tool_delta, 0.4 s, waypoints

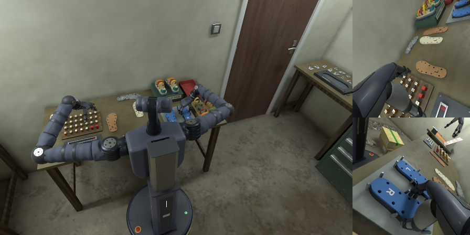R 116 1139 1226, -1 100 0, -91 -1 -42, 56, tips 15 11 125, 23 81 125, 6 84 125, -10 42 58, -22 41 52. L -532 975 994, 0 100 0, -27 0 -96, 96, tips 15 12 123, 21 -106 124, 4 -106 125, -13 -107 122, -28 -104 102. Base. Camera 1143, 3 70 71, 100 -4 0

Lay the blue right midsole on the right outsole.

R500500502500500500485t500507500i499496500m500497500r500500500l501499501 L500500500i501500500r500523498l501510504 B500500500
